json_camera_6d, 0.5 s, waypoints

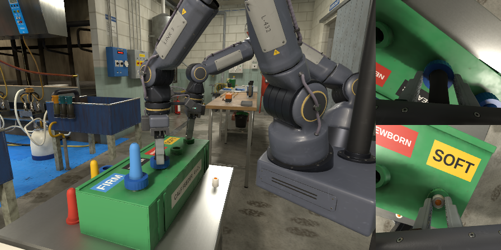R 5 32 855, -12 97 22, -11 -23 97, 21. L -79 85 635, 0 97 23, 18 23 -96, 52. Base. Camera 382, 0 -97 -23
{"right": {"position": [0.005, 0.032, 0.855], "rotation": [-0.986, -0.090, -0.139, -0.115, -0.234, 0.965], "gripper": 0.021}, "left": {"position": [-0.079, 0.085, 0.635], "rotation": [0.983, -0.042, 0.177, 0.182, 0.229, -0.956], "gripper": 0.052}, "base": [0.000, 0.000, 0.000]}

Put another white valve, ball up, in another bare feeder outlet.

{"right": {"position": [0.005, 0.033, 0.856], "rotation": [-0.986, -0.096, -0.140, -0.115, -0.229, 0.967], "gripper": 0.042}, "left": {"position": [-0.079, 0.086, 0.636], "rotation": [0.996, -0.020, 0.083, 0.086, 0.232, -0.969], "gripper": 0.070}, "base": [0.000, 0.000, 0.000]}
